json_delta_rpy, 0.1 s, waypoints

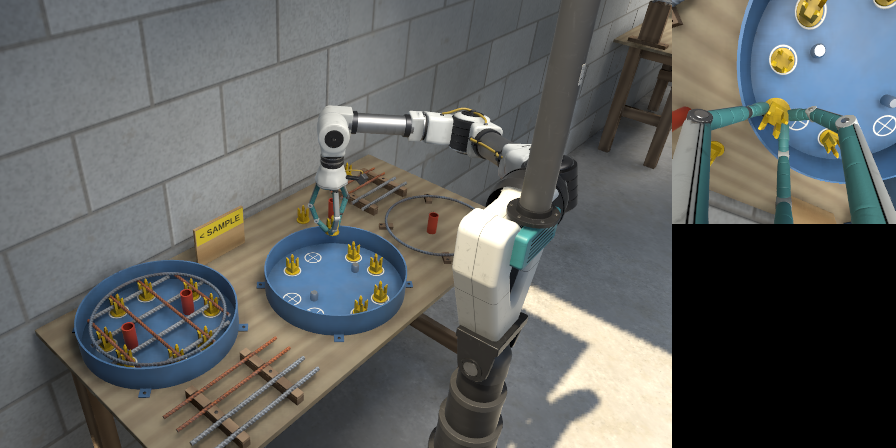R 563 -158 91, 0 0 -100, 1 100 0, 18, tips 0 -28 201, 7 5 199, -8 4 199. Base. Camera -311 902 1073, 51 -64 -57, -76 -65 4

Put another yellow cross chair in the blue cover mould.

{"arm": {"position": {"x": 18.4, "y": 46.1, "z": -30.3}, "rotation": {"roll": 0.0, "pitch": 0.0, "yaw": -0.6}, "grip": 0.02, "thumb": {"thumb_x": 0.0, "thumb_y": 12.9, "thumb_z": -2.9}, "index": {"index_x": -1.5, "index_y": -8.3, "index_z": -2.0}, "middle": {"middle_x": 2.4, "middle_y": -8.9, "middle_z": -2.4}}}
